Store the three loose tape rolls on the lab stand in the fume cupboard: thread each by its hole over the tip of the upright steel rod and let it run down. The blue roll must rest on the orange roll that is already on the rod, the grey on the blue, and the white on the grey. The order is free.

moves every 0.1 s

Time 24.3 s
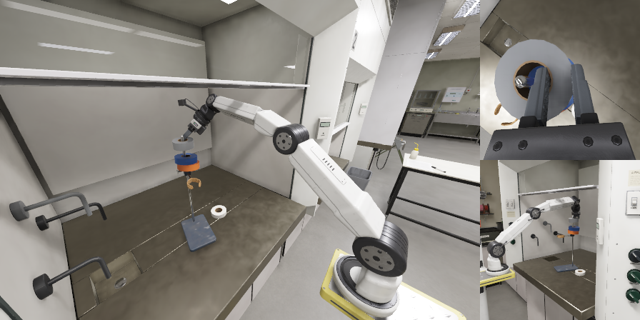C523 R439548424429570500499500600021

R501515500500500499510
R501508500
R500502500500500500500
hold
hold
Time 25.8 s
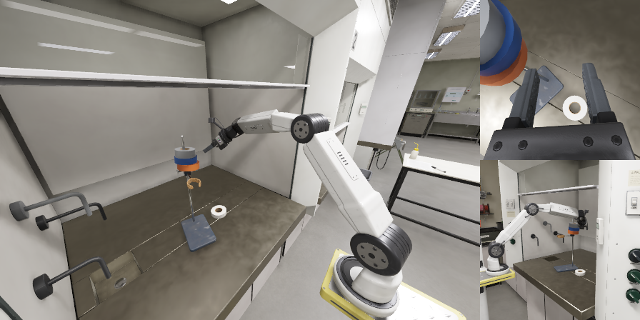C523 R460568441419559507515508599042

R514554508500504499500
R507556505501505499500
R503556502502506499500
R503556499502510499500
R508555498502514499500
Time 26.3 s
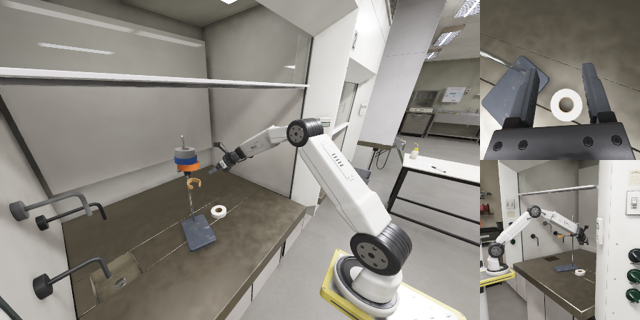C523 R463598442422560519528506596042

R515554496501516497500
R520553495500516495500
R522553493499515493500
R523553492499513492500
R520550493499509493500
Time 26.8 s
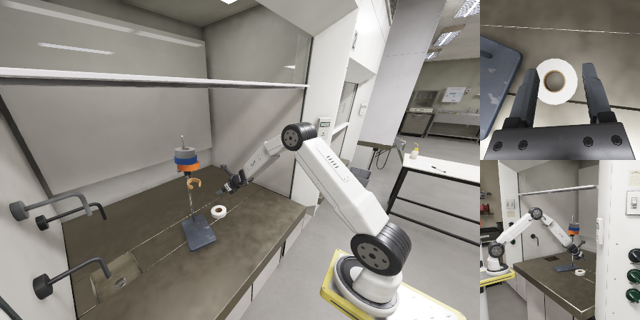C523 R474626439437568538552502585042

R516548494499506495500
R510537496499504497500
R505525499500502498500
R501512500
hold
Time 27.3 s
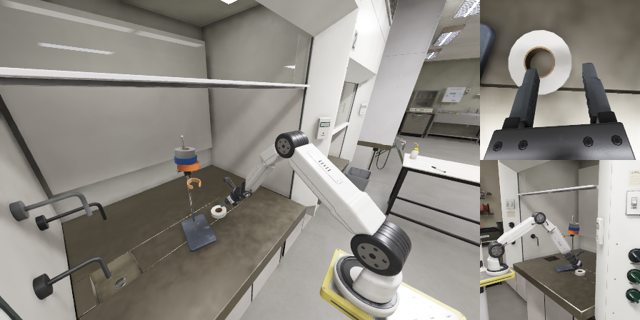C523 R478641437441571540556500583042

R500500500
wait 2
R498503502
R495507504
R492512505
R490516506
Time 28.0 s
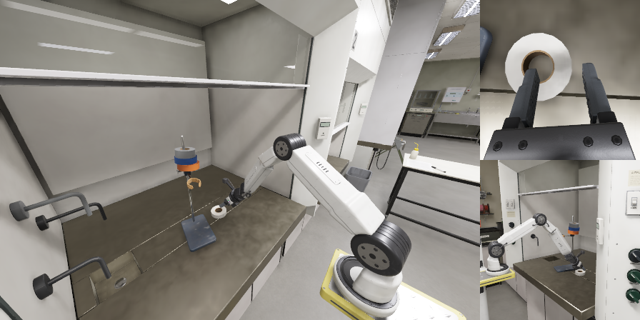C523 R476644439441571540556500583042

R492516506
R495513504
R497510502
R497509502
hold
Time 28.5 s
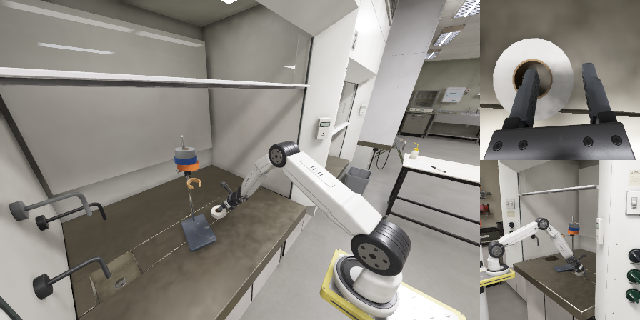C523 R473650441441570540556500583042

R500502500
R500500500500500500460
R500500500500500500460
R500500500500500500462
hold
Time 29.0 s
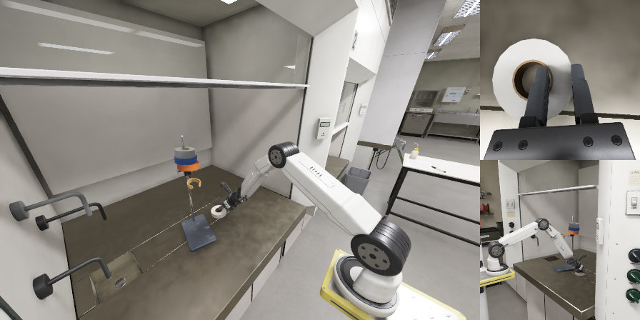C523 R473650441441570540556500583021

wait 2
R499494500
R498484500
R496468501500499501500
R495456502500498502500
R495448504500497503500
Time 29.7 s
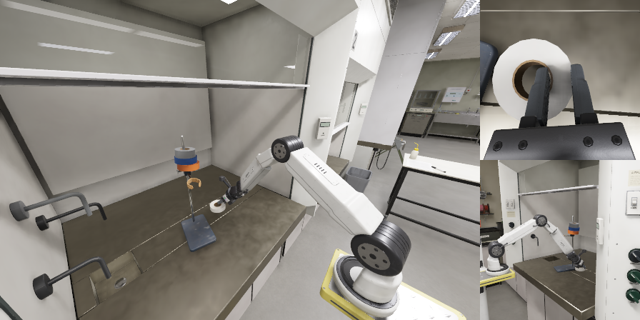C523 R471639441440570539555501584021

R496445505501496503500
R496445507502495504500
R495445508502493504500
R493445510502491504500
R492445510501489503500
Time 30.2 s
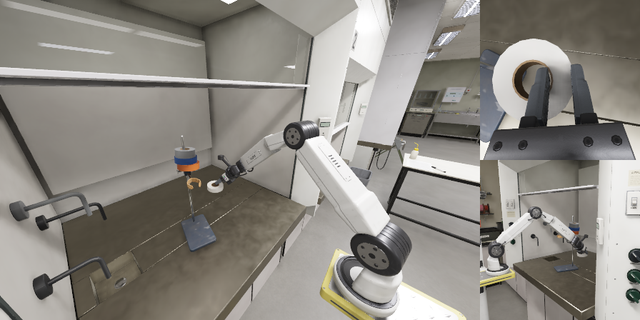C523 R469609445431564534545501589021

R492446509500488503500
R492446507499487502500
R491446505498487501500
R491446504498487500500
R491447504498490498500
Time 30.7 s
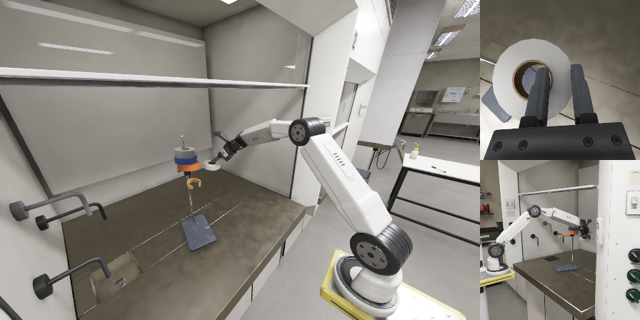C523 R464580449424563516523504597021

R490447504499494497500
R489446502500498497500
R489447500501501497500
R487447496502503497500
R486449491502504498500
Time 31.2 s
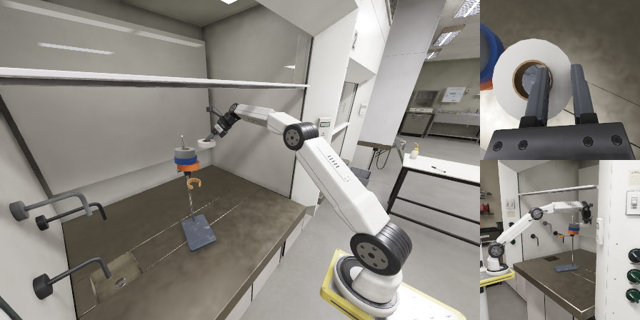C523 R459552449428568514520502598021

R485453483
R485459479501500500500
R488472480
R492484485501498500500
R496491492
